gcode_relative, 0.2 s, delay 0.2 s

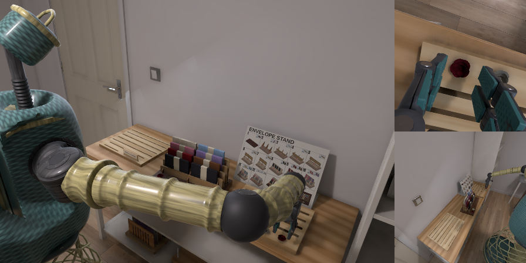R 732 -585 864, 3 1 -100, -24 97 0, 46. Base. Camera -136 -992 1744, 61 65 -45, 74 -67 3

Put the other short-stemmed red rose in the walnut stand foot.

G91 G1 X-0.4 Y1.2 Z-11.7
